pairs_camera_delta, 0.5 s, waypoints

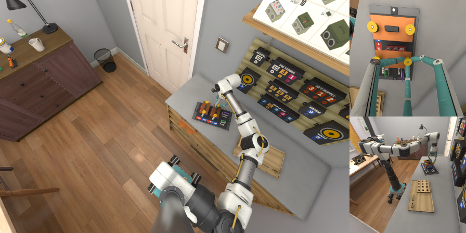R 337 -87 1077, 0 40 92, 72 -63 27, 19, tips 0 -16 199, 14 8 199, -14 8 199. Base. Camera 1045, 0 -40 -92

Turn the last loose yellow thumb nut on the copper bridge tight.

position x=-1 y=+1 z=+2 rotation rx=+0.0 ry=+4.5 rz=+10.6 grip=-16 thumb thumb_x=+0 thumb_y=+14 thumb_z=-5 index index_x=-18 index_y=-10 index_z=-7 middle middle_x=+18 middle_y=-10 middle_z=-7 | base forward=+0 left=+0 turn_left=+0.0
